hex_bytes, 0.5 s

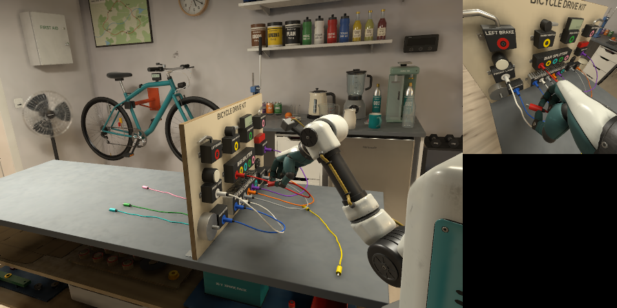R 101 355 847, -44 89 -15, -28 3 96, 2, tips 18 34 106, 19 56 108, 7 45 62, -10 43 56, -22 42 51. Base. Camera 560, -2 29 96, 100 5 0

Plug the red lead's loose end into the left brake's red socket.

9EA8696425B487EBDFFFF800800800800800800800800800800800800800800800800800800
